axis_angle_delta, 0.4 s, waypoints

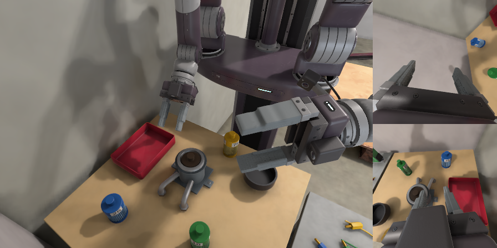R 413 -115 164, 77 15 -62, 20 -98 1, 44. L 543 144 366, 65 -75 -14, -15 6 -99, 94. Base. Camera 758 195 625, -57 -42 -71, -54 84 -5

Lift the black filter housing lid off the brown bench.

right position: 0.0 0.0 0.0
left position: 0.3 0.6 1.7; rotation: 0.41 -0.47 -0.78 27.1
base: 0.0 0.0 0.0
